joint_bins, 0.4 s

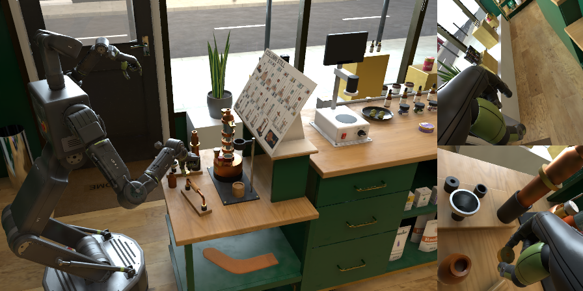R joints 12 43 -20 112 44 -66 2, 453 -238 71, 1 0 -100, 89 46 0, 11, tips 14 27 124, 16 63 125, 7 44 65, -10 41 57, -21 41 52. L joints 52 58 -15 120 64 -94 27, 470 305 383, 18 -3 -98, -97 17 -18, 31, tips 15 -15 124, 15 -78 125, 6 -43 74, -10 -40 66, -21 -39 59. Torso joints 401. Base. Camera -275 -1538 1074, 50 71 -50, 82 -58 -1

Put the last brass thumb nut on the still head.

174 129 135 131 137 79 156 0 129 128 128 128 128 128 128 129 127 127 129 127 128 129 127 128 128 128 128 128 128 128 81 128 128 128 128 128 128 128 128 128 128 128 128 128 128 128 128 128 128 128
